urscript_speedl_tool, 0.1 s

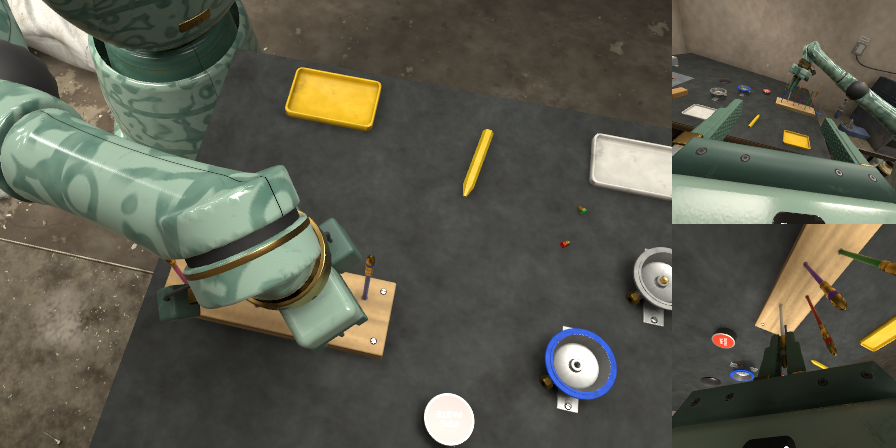R -3 518 160, 24 96 13, -51 1 86, 8. L 151 386 624, -18 10 -98, -98 -6 18, 110. Camera 627, 0 92 40, 100 0 0

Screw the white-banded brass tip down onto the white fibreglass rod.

speedl(in_tool([0.002, -0.009, 0.003, 0.61, -0.02, 2.10]), a=5) # right
rq_move(243) # right
speedl(in_tool([0.000, 0.000, 0.000, 0.00, 0.00, 0.00]), a=5) # left
rq_move(0) # left
